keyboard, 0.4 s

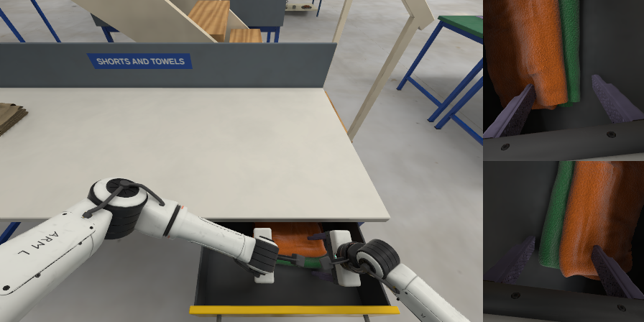R 241 696 186, -19 94 27, 0 -28 96, 94. L 77 697 192, 12 95 27, 0 28 -96, 94. Base. Head 0 49. Camera 1356, 0 76 65, 100 0 0

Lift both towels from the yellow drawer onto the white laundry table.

R> f6 L> f10 w1 x1
